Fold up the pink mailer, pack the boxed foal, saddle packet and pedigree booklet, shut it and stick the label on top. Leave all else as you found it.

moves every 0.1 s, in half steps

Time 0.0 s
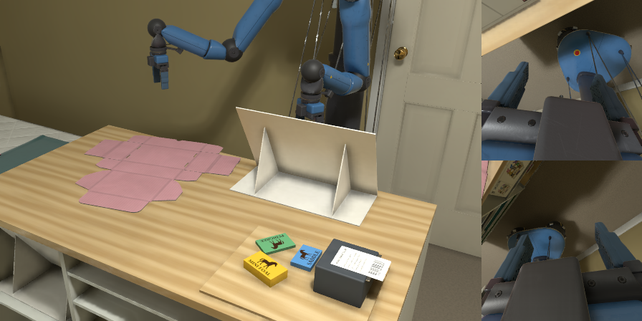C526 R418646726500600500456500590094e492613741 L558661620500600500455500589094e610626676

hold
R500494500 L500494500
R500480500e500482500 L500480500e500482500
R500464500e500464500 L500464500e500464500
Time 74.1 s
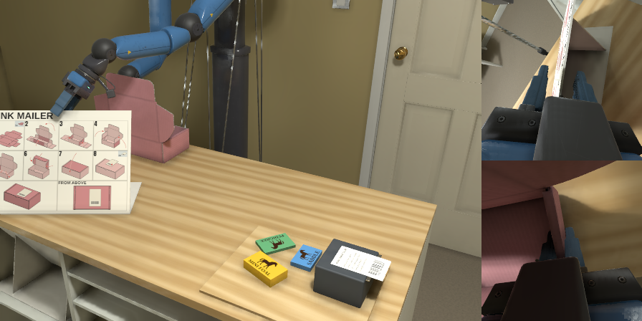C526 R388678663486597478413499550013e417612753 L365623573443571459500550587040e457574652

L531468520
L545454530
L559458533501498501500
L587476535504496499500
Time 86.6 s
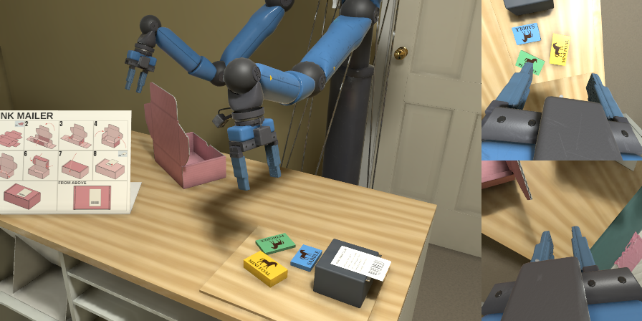C526 R405629649472590467417460462030e481625692 L510626474518596479423500436082e543590551

R500542500e500542500 L500542500e500544500
R501544501e501544501 L500544500e500544500
R501542501e501542501 L500542500e500544500
R500542500e500542500 L501540501e500544500
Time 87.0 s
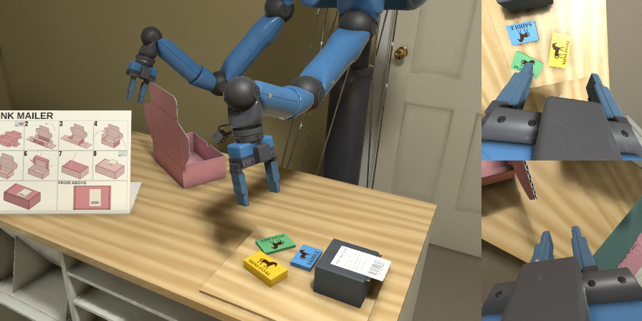C526 R405639649472590467417460462030e481635692 L510636474518596479423500436082e543600550

R500540500e500542500 L501540501e500544500
R500538500e500540500 L500540500e500542500
R500540500e500540500 L500540500e500542500
R501542501e500542500 L500540500e500542500
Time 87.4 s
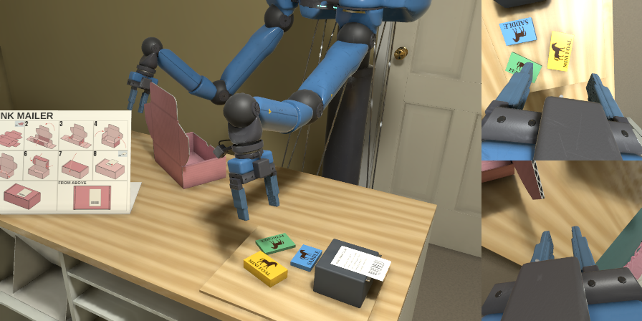C526 R405649649471590467417459462030e480644692 L510645474518596479423500436082e543610551

R501542501e503544500 L500542500e500544500
R500542500e500542500 L500542500e500544500
R500540500e500542500 L501540501e500544500
R500538500e500540500 L500538500e500542500
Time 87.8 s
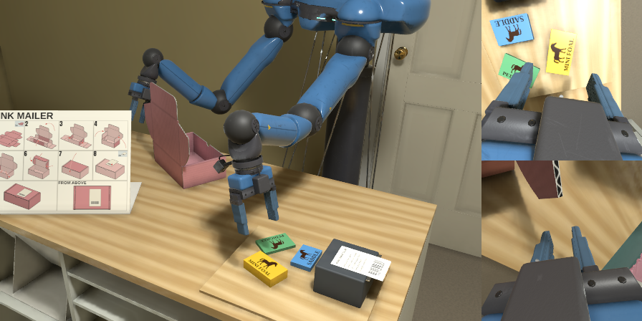C526 R405658649472590467417460462030e480654692 L510655474518596479423500436082e543619551

R500534500e499538499 L500536500e500540500
R501528499e496536498 L500528500e499536499
R503520500e499526499 L500518500e500526500
R501512501e500512500 L501510501e500514500
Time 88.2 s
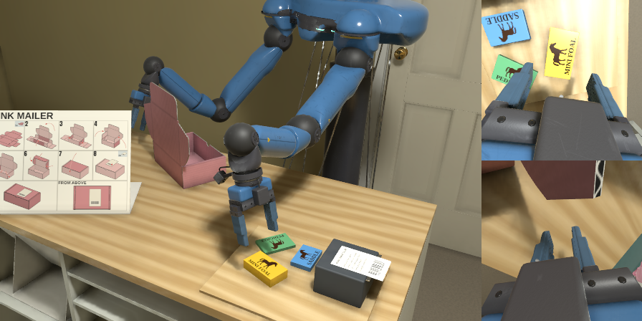C526 R405665649472590467417460462030e480662691 L510661474518596479423500437082e543627550

hold
L503502500
hold
hold
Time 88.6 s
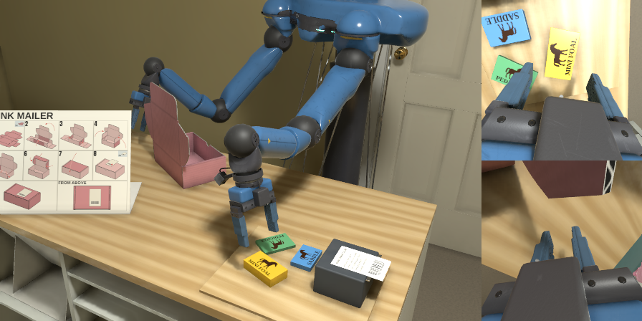C526 R405665649471590467417459462030e480662692 L510662474518596479423500436082e543627550

L501506499
L507532493
L515562484500498500500
L520576480
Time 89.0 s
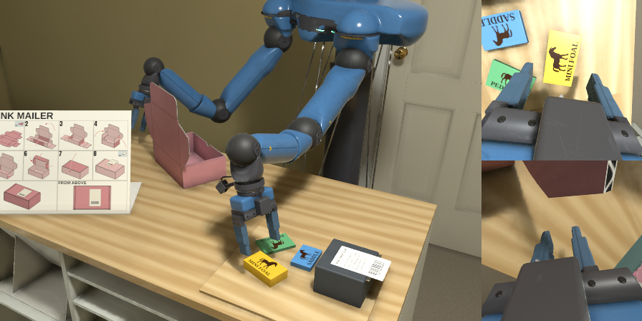C526 R405665649472590467417459462030e480662692 L511669472518596479423500436082e544628550

L518574481499498501500
L512556487
L507534493
L503516497
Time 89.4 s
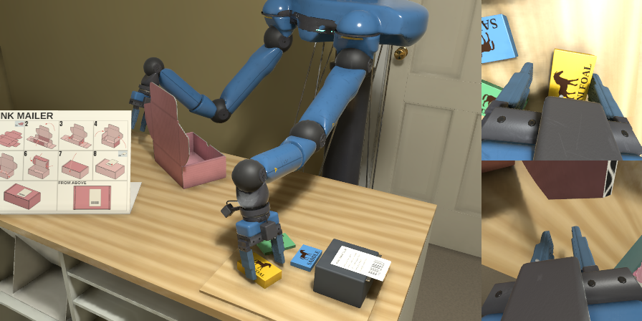C526 R405665649471590467417460462030e480662692 L514682469518596479424500435082e546630549

hold
hold
L503500500500500500464
hold
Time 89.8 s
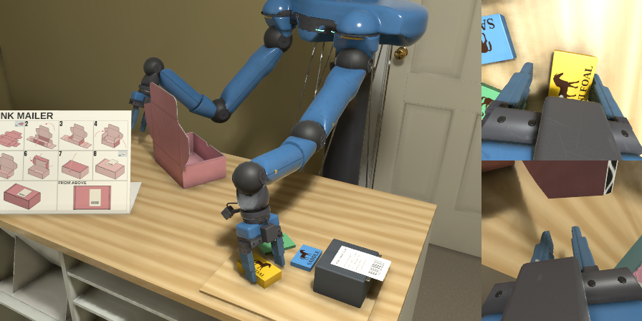C526 R405665649472590467417460462030e480662692 L514682469518596479424499435082e546630549

hold
hold
hold
hold
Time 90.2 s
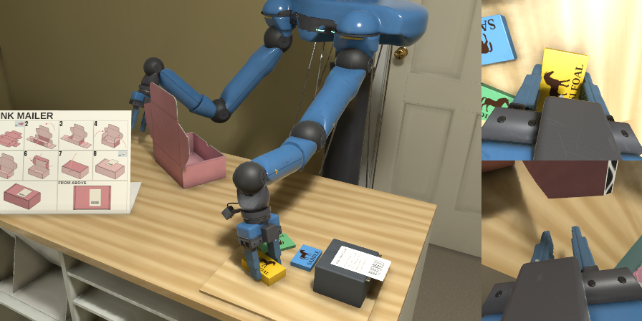C526 R405665649472590467417460462030e480662692 L515682469518596479424499435055e546630549

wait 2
R500498500 L500496500
R500490500e500490500 L500490500e499488499
R500480500e500480500 L500480500e500478500
R501470501e500470500 L500468500e500468500
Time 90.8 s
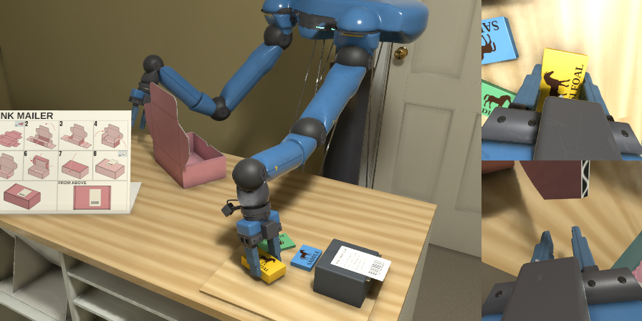C526 R405662649472590467417460462030e480660692 L514679469518596479424500435055e546628549

R501462501e500464500 L501460501e500462500
R501454501e499458499 L501452501e500458500
R500446500e496454498 L501446501e500458500
R500448500e496454498 L500450500e499456499
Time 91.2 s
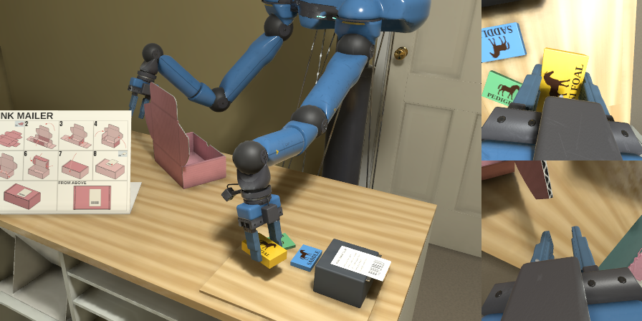C526 R405651649471590467417459462030e479650691 L515668469518596479424499435055e546619549

R500456500e499458499 L500458500e499456499
R500462500e500460500 L500460500e500458500
R500460500e500460500 L500458500e500460500
R501460501e501462501 L500460500e500460500
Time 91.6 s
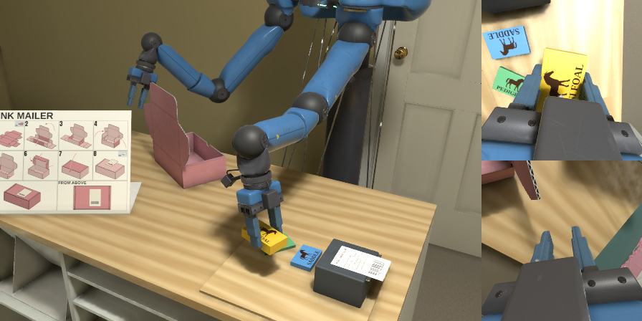C526 R405642649471590467417460462030e479641691 L514659469518596479424500435055e546610549

R501460501e500460500 L501460501e500460500
R500458500e500460500 L501456501e500458500
R500460500e500460500 L500458500e500458500
R501460501e500462500 L500460500e500460500
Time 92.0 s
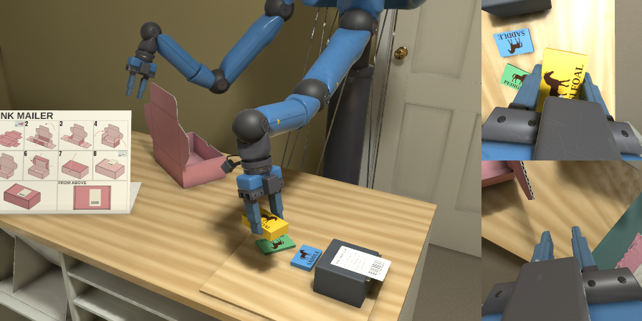C526 R405633649472590467417460462030e479632691 L514650469518596479424500435055e546600549

R501462501e500462500 L501462501e500462500
R500460500e500460500 L501460501e500460500
R500458500e500458500 L500456500e500456500
R500458500e500458500 L500458500e500456500
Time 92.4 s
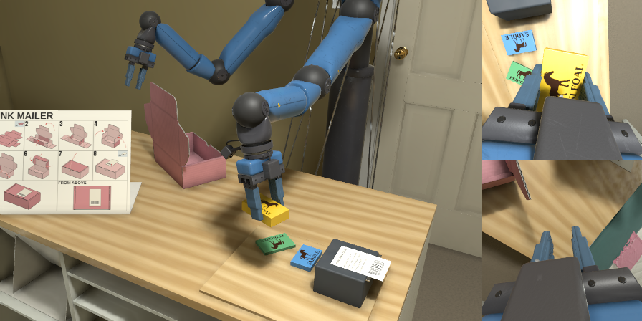C526 R405624649471590467417460462030e479623691 L514641469518596479424500435055e546591549

R500456500e500458500 L501458501e500458500
R501456501e500458500 L501456501e500458500
R501456501e500458500 L500454500e499456499
R500458500e500460500 L500458500e499456499
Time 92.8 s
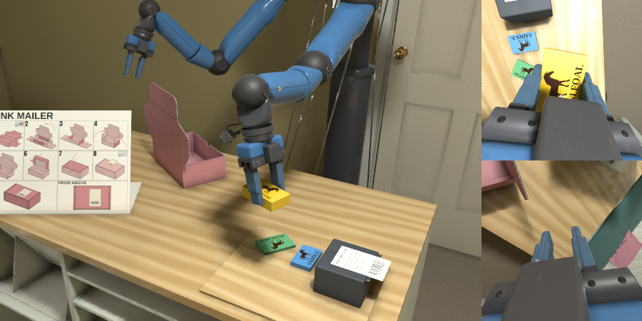C526 R405614649471590467417460462030e479613691 L515631469518596479424500435055e546582549

R500464500e503462500 L500464500e500460500
R500474500e507466502 L500472500e500462500
R501484501e504478502 L501482501e500474500
R501492501
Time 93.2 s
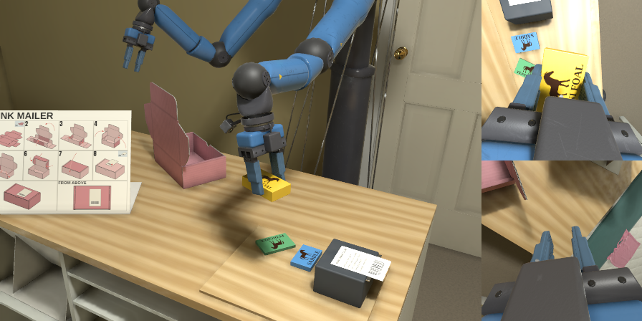C526 R405609649472590467417460462030e480606692 L515626469518596479424500435055e546574549

hold
hold
hold
hold
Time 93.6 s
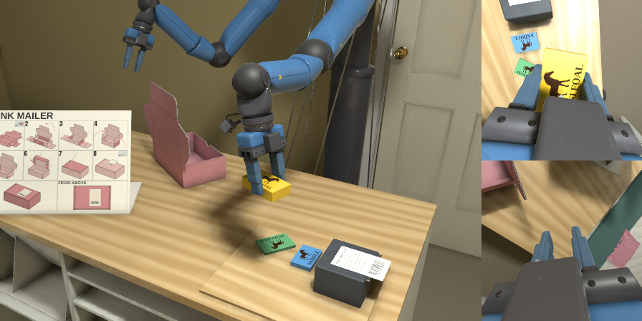C526 R405609649472590467417460462030e480606692 L514626469518596479424500435055e546574549

L488510540
L477524579
L470534599
L468536606
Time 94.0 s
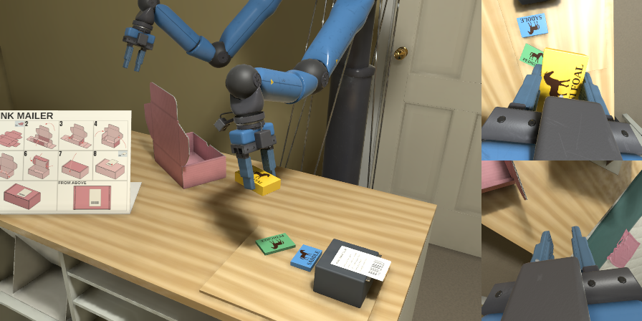C526 R405609649472590467417460462030e480606692 L510632486517596478424499435055e546590559

L467538610501508499500
L467538610501520499500
L467538610501534499500
L464538610501550499500
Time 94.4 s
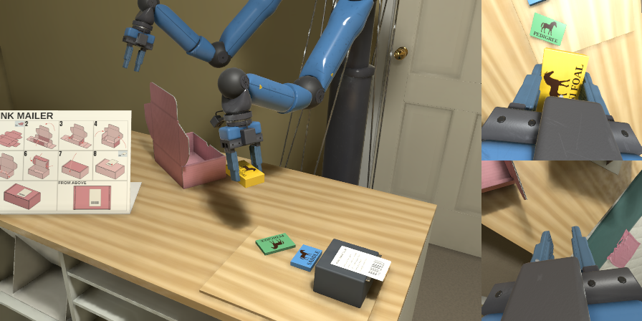C526 R405609649472590467417460462030e480606692 L502640510513596475412500452055e548606576

L462538608500558500500
L464538610500558500500
L464536610503558500500
L464536607503558500500
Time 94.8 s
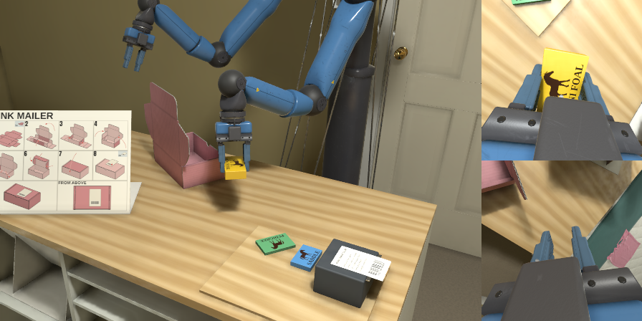C526 R405609649472590467417460462030e480606692 L494649535501596472400500496055e554618593

L462538608500558500500
L462538608500560500500
L460532608500560500500
L450524609503558500500
